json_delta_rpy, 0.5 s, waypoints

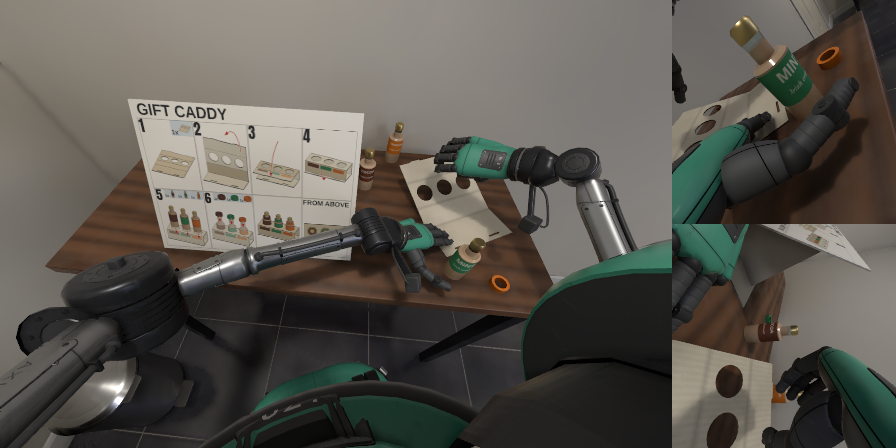R 459 -420 117, 67 -19 -72, 45 88 19, 39, tips 15 18 125, 21 71 126, 4 71 126, -12 71 122, -28 73 109. L 331 -294 -20, 4 -17 -99, -13 98 -17, 84, tips 116 -44 45, 27 -141 101, 8 -147 109, -12 -135 107, -17 -39 55. Base. Camera 120 -22 486, 57 -20 -80, -29 -96 3

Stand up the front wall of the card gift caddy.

{"right": {"position": {"x": 17.3, "y": 0.3, "z": 7.0}, "rotation": {"roll": 6.0, "pitch": 13.6, "yaw": -15.5}, "grip": 0.33, "thumb": {"thumb_x": 0.1, "thumb_y": 5.6, "thumb_z": -0.2}, "index": {"index_x": 0.0, "index_y": -0.7, "index_z": -0.2}, "middle": {"middle_x": 0.0, "middle_y": -0.5, "middle_z": -0.2}, "ring": {"ring_x": 0.0, "ring_y": -0.2, "ring_z": 0.0}, "little": {"little_x": 0.1, "little_y": -0.4, "little_z": 0.0}}, "left": {"position": {"x": -1.7, "y": 3.1, "z": -9.3}, "rotation": {"roll": 2.9, "pitch": 1.0, "yaw": 0.1}, "grip": 0.72, "thumb": {"thumb_x": 0.0, "thumb_y": 0.4, "thumb_z": -0.9}, "index": {"index_x": -0.5, "index_y": 0.6, "index_z": 0.3}, "middle": {"middle_x": -9.0, "middle_y": 12.2, "middle_z": 8.7}, "ring": {"ring_x": -8.0, "ring_y": 12.1, "ring_z": 8.3}, "little": {"little_x": 0.2, "little_y": 0.5, "little_z": 0.4}}, "base": {"forward": -0.1, "left": 0.0, "turn_left": 0.0}}
